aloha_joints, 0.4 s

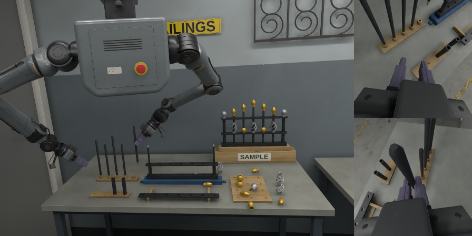R joints 52 35 -91 92 -37 8 33, 377 12 984, -14 73 -67, 98 19 0, 11. L joints -17 73 -42 107 -12 10 28, 276 289 938, 32 -64 -70, -89 -45 0, 29. Torso joints 639. Base. Camera -1088 -66 1468, 97 -11 -24, -12 -99 -6
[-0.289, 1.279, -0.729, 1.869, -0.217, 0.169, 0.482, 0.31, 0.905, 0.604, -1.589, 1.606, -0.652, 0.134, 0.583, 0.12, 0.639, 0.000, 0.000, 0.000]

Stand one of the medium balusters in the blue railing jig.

[-0.288, 1.277, -0.730, 1.868, -0.217, 0.168, 0.481, 0.31, 0.811, 0.890, -1.512, 1.859, -0.540, 0.031, 0.682, 0.00, 0.639, 0.000, 0.000, 0.000]
